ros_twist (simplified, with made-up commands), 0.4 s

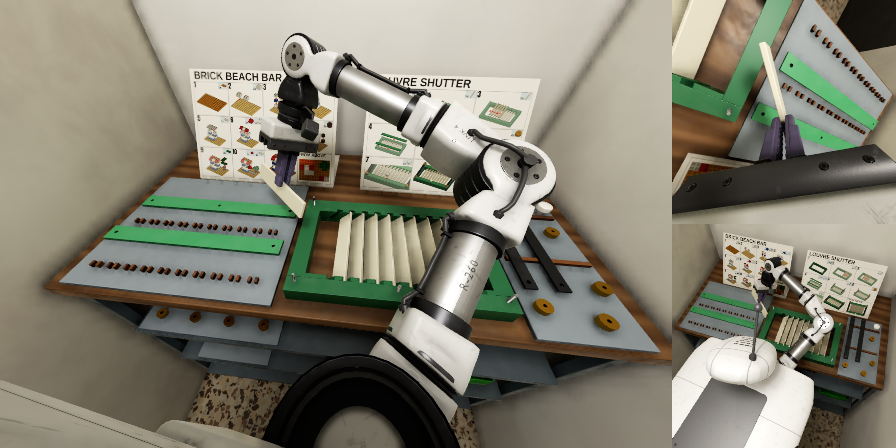R 631 226 946, -30 24 -92, -71 59 38, 6. Base. Camera 249 18 1240, 68 16 -72, 22 -97 0

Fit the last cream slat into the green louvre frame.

twist: {linear: {x: -0.089, y: -0.212, z: 0.000}, angular: {x: 0.43, y: 0.32, z: -1.05}}
gripper: {position: 0.000}
cmd_vel: {linear: {x: 0.000, y: 0.000}, angular: {z: 0.000}}
